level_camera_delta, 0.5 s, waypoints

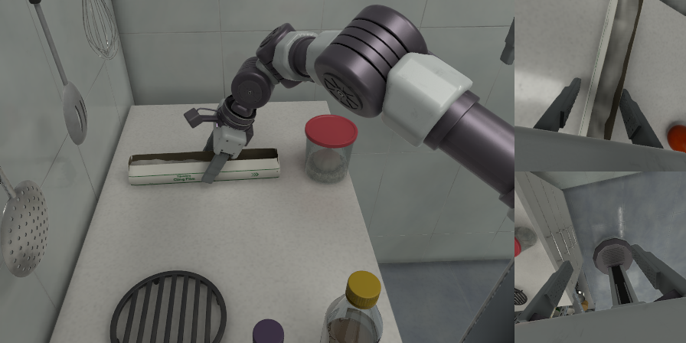R 480 318 673, 0 100 0, 99 0 13, 104. L -105 563 667, -44 89 7, -8 -11 99, 64. Camera 594, 0 65 76, 100 0 0

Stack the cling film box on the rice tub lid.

R500500500500500500500 L497516467488499499499
